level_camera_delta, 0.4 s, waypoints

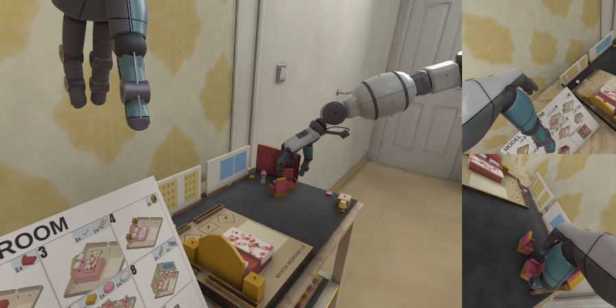R 240 404 974, -7 99 11, -98 -4 -20, 38, tips 21 18 153, 21 98 155, 9 54 93. L -133 59 326, 0 100 0, 65 0 -76, 119, tips 22 14 152, 30 -130 154, 6 -130 154. Base. Camera 1287, 2 34 94, 100 -5 0

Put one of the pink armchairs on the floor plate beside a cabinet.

R502532501501501500500t500500500i500500500m500500500 L500500500 B500500500
